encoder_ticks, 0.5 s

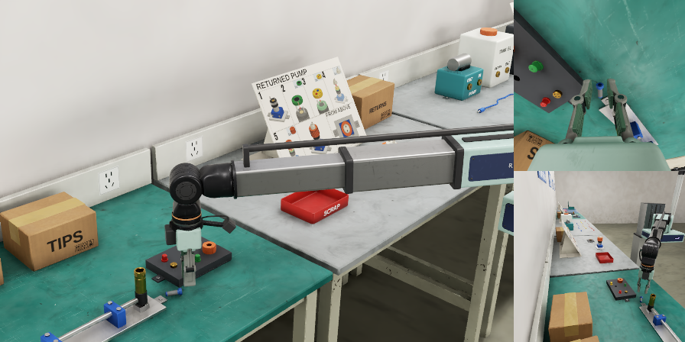R joints 38 87 213 213 0 -87 -6, 747 -545 49, 0 0 -100, 53 85 0, 25. Torso joints 638. Base. Camera 1618 536 949, -64 -64 -42, -71 70 2
2481,3034,213,213,2048,1059,1976,25,638,0,0,2048

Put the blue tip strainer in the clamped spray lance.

2480,3027,217,217,2048,1068,1978,25,638,0,0,2048
